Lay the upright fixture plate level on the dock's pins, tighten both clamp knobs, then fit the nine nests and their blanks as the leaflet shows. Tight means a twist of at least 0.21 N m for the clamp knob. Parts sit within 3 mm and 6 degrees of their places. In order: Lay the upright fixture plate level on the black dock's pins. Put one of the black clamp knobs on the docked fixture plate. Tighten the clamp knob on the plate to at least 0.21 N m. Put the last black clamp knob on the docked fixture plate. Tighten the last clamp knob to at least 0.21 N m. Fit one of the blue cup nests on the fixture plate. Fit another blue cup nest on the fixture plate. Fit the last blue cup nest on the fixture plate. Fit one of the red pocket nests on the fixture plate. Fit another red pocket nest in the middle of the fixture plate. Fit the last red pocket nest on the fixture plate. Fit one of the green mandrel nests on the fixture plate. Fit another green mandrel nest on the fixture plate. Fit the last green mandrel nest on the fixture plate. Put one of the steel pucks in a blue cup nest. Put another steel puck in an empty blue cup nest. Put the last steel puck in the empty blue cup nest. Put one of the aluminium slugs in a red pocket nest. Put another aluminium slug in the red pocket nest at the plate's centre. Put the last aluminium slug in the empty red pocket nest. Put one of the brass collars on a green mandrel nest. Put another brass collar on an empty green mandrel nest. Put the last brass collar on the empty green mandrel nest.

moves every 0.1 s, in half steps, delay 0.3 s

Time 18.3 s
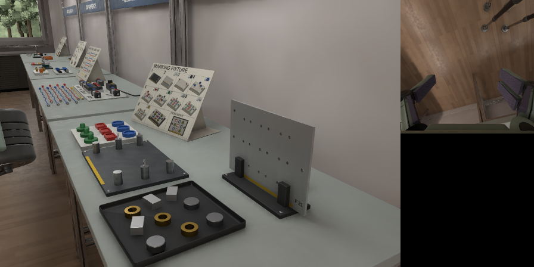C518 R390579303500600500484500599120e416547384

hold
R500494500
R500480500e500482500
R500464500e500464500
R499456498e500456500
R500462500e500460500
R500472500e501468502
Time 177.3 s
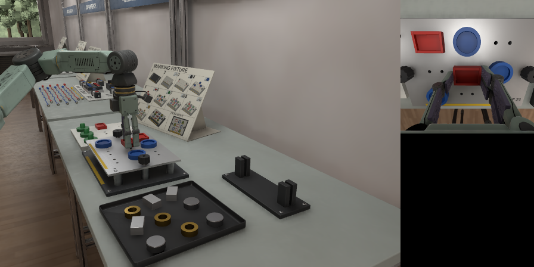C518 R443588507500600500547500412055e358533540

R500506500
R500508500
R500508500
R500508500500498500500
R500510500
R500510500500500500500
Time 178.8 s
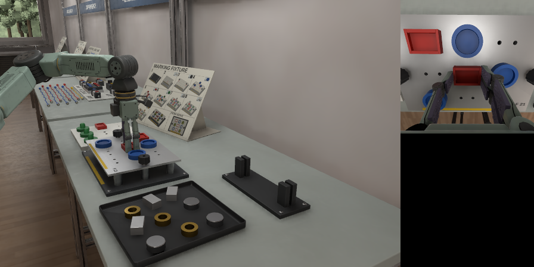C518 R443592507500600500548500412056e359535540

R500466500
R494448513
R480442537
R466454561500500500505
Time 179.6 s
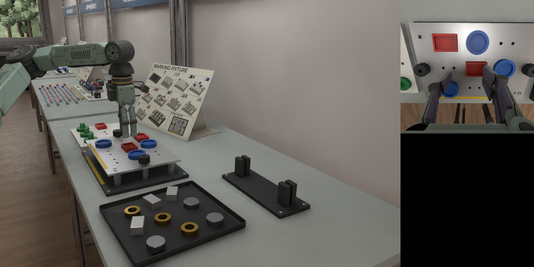C518 R438580517500600500548500412066e349532539

R449500592
R450500589
R449500592
R451500591e469520499
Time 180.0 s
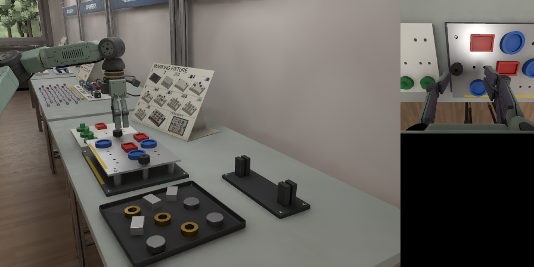C518 R427580537500600500548499412070e337536540

R449500592
R449500592
R449500592
R450502589
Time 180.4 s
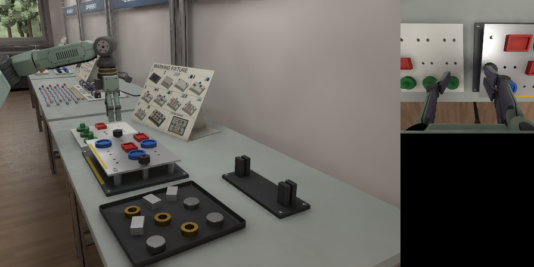C518 R416580557500600499548499412070e329540540

R449500592
R450500594
R451500591
R455512582
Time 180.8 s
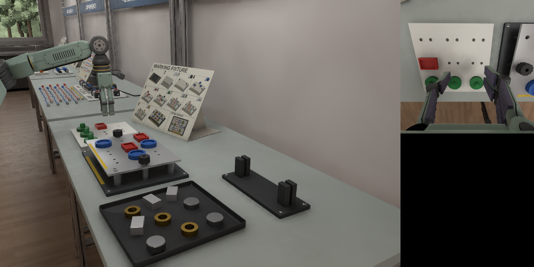C518 R405580577500600499548499412070e326542539

R462534571
R475546549
R491544524
R500528504
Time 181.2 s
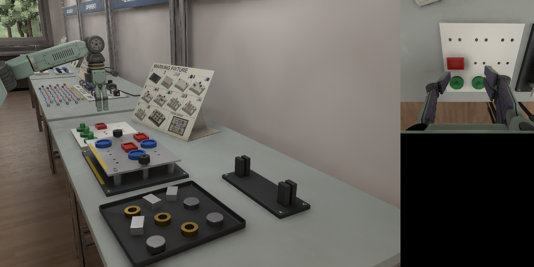C518 R396581594500600499548499412070e327544540

R502512499
hold
hold
hold
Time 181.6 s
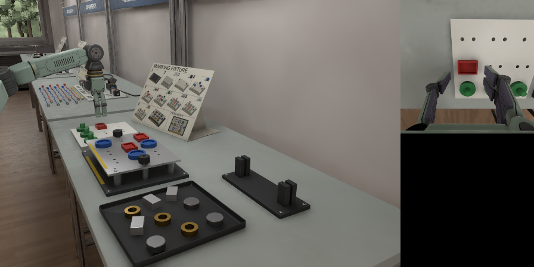C518 R392590600500600500548500412070e327548541

R502516499
R502534499
R500546500
R500548500
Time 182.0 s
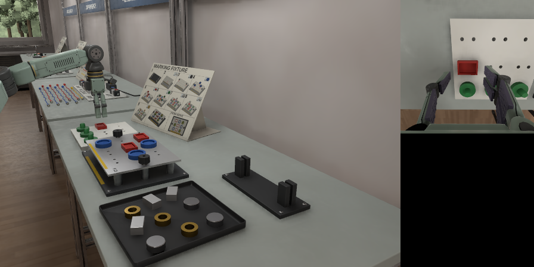C518 R393590600500600500548500412070e327548541

R500538500
R500528500
R500516500
hold
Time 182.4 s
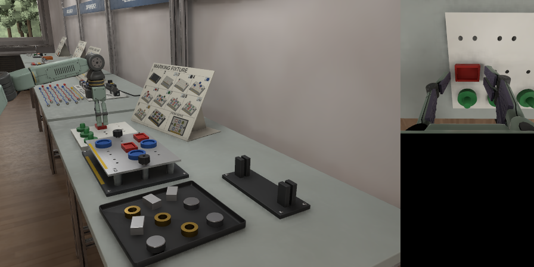C518 R393599600500600500548500412070e325552542

hold
R500498500500498500474
hold
R500500500500500500500
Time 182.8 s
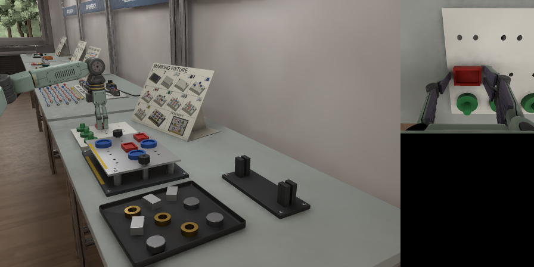C518 R393602600500600500548500412070e325554542

hold
hold
hold
hold
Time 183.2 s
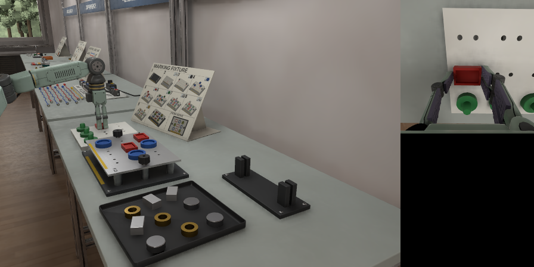C518 R393602600500600500548500412055e325554542

hold
hold
hold
R500476500
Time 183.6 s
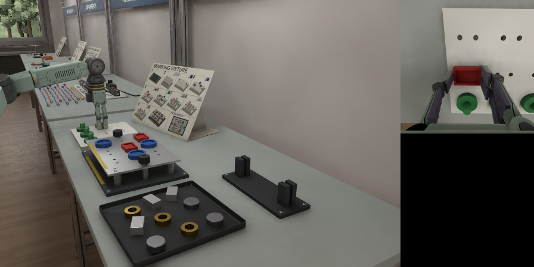C518 R393602600500600500548500412055e325554542

R499448498
R502420492
R508408482
R518422452
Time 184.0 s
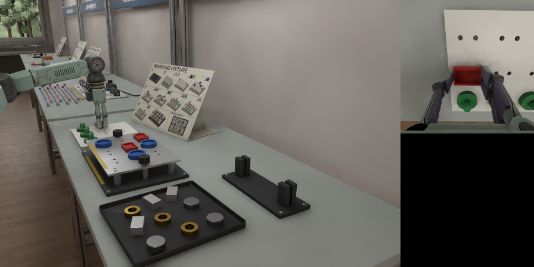C518 R393597600500600500548500412055e325551541

R529448423
R533476406
R536492398
R538500394
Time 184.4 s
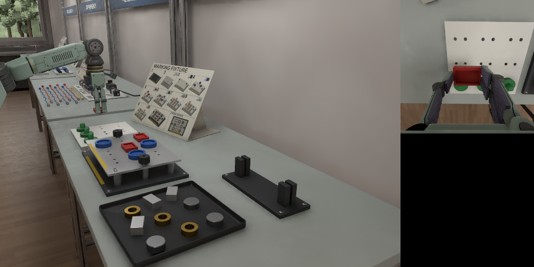C518 R396581590500600501548501412055e325543539

R538502394e495500499
R539502396
R539502396
R540502393
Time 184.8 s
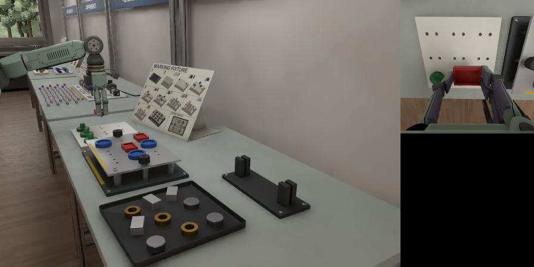C518 R403580571500600501548501412055e322541538

R538500394
R539500392
R537500393
R540500393
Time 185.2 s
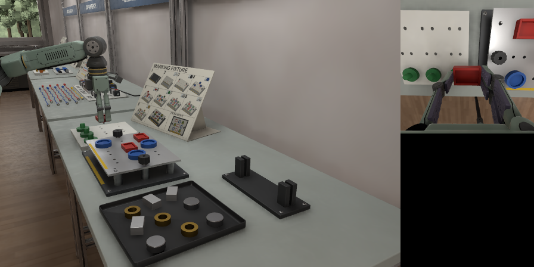C518 R412580546500600501548501412055e324538537

R539500396
R538502394
R536504396e560484504
R536514403e569514515
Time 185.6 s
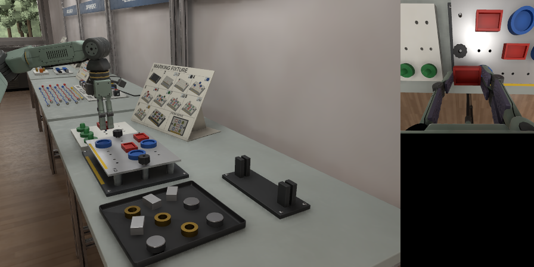C518 R419580526500600501548501412055e330534538

R532528416e567522516
R521538448
R507536480
R500522496
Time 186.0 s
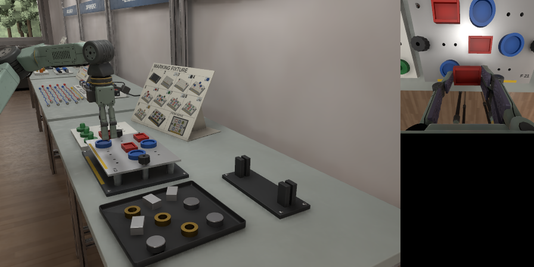C518 R427582504500600501548501412055e342532539

R500508500
hold
R500500500500502500500
hold
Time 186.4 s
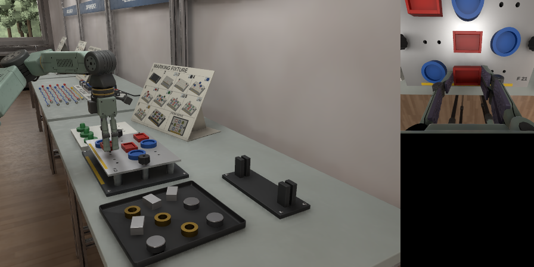C518 R428588499500600500548500412055e348535540

hold
hold
R501504502
R501508502
R500510500
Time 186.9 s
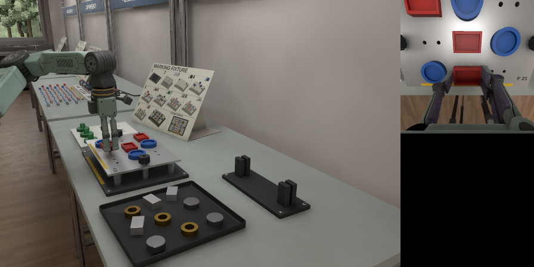C518 R428588499500600500547500412055e348535540

R500510500
R500508500
R500508500
R500510500
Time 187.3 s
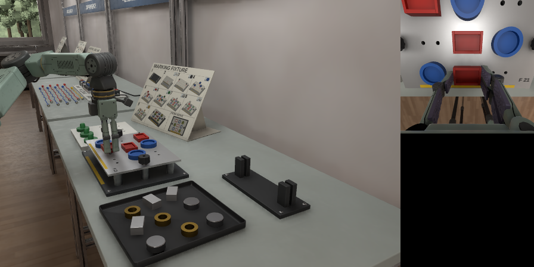C518 R428590500500600500547500412055e348535541

R500510500
R500506500
hold
hold
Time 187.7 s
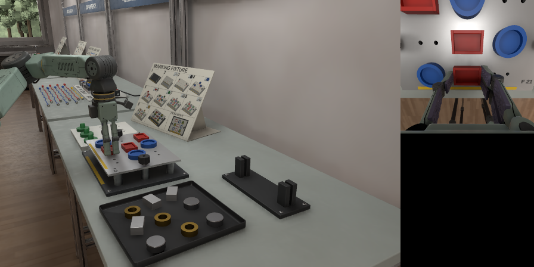C518 R428592500500600500547500412055e348536541

R500502500500500500514
R500502500500500500510
hold
hold
R500486500
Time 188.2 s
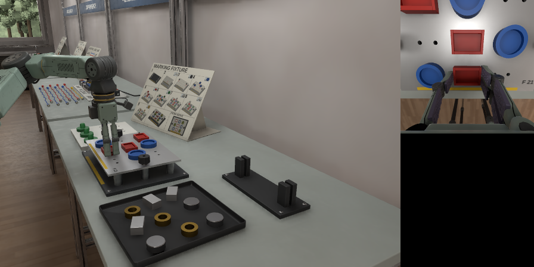C518 R428592500500600500547500412058e348536541

R500464500
R490448515
R475444540
R460456567
